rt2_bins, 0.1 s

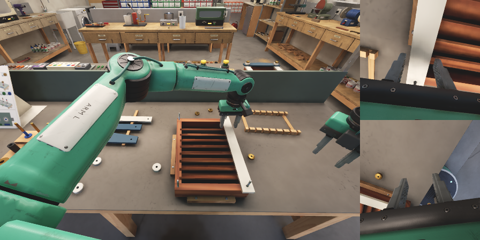R 453 -363 178, 1 -1 -100, -71 -71 0, 45. L 647 -118 76, 0 -2 -100, -16 99 -2, 51. Base. Head 10 42. Camera 138 12 542, 73 13 -67, 17 -99 0

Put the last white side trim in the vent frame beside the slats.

0 128 128 128 128 128 128 151 128 130 142 128 128 130 137 128 128 128 128 128
